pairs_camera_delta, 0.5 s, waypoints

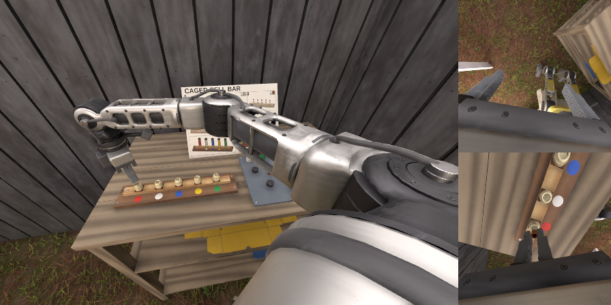R -303 76 479, 0 78 62, 67 46 -58, 11. L -446 155 -4, 0 78 62, 72 -43 54, 110. Base. Head -44 38. Camera 438, 0 -78 -62

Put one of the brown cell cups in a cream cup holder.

R: position x=+0 y=+16 z=+14 grip=-3 | base forward=+0 left=+0 turn_left=+0.0 | head pan=+0.1 tilt=+0.0
